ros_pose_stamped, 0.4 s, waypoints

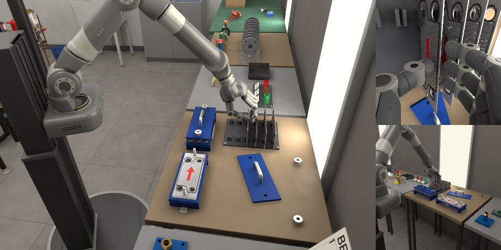R 757 -105 943, 44 -19 -88, 81 -34 48, 13, tips 0 -19 176, 30 17 178, 0 17 178, -30 17 178. Base. Camera 329 -1085 1647, 14 81 -58, 98 -21 -5
pose: {position: {x: 0.7569, y: -0.1054, z: 0.9426}, orientation: {x: 0.808, y: 0.534, z: 0.137, w: 0.207}}
gripper: {position: 0.0134}
thumb: {thumb_x: 0.0000, thumb_y: -0.0194, thumb_z: 0.1758}
index: {index_x: 0.0303, index_y: 0.0170, index_z: 0.1779}
middle: {middle_x: 0.0000, middle_y: 0.0172, middle_z: 0.1779}
ring: {ring_x: -0.0303, ring_y: 0.0174, ring_z: 0.1780}
base: {forward: 0.0000, left: 0.0000, turn_left: 0.000}

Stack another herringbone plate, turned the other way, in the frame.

pose: {position: {x: 0.7567, y: -0.1054, z: 0.9305}, orientation: {x: 0.808, y: 0.534, z: 0.137, w: 0.207}}
gripper: {position: 0.0000}
thumb: {thumb_x: 0.0000, thumb_y: -0.0113, thumb_z: 0.1758}
index: {index_x: 0.0303, index_y: 0.0086, index_z: 0.1780}
middle: {middle_x: 0.0000, middle_y: 0.0088, middle_z: 0.1780}
ring: {ring_x: -0.0303, ring_y: 0.0090, ring_z: 0.1781}
base: {forward: -0.0001, left: 0.0000, turn_left: -0.001}
